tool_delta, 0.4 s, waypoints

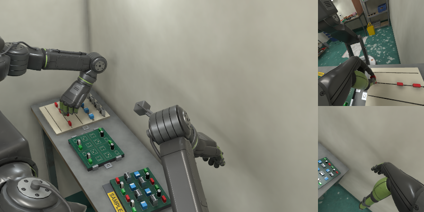R 111 631 616, 0 100 0, 74 0 68, 96, tips 15 -12 123, 21 106 124, 4 106 125, -13 107 122, -28 104 102. L -297 870 1122, -23 96 13, 48 0 88, 0, tips 15 -38 124, 17 -56 125, 7 -45 63, -10 -42 56, -22 -41 51. Base. Camera 940, 3 59 81, 100 -6 0

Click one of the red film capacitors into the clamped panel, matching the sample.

R500500500 L445470485523501417500t501489496i501512496m500500500r500498499l501501500 B500500500
